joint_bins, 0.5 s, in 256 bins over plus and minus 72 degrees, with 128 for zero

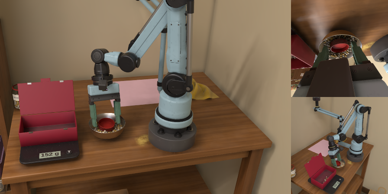R joints 34 5 148 16 102 54, 208 -70 866, -2 34 -94, -100 -7 0, 68. Camera 335 819 1450, -24 -84 -48, -97 25 5

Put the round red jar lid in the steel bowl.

130 97 80 128 128 127 184
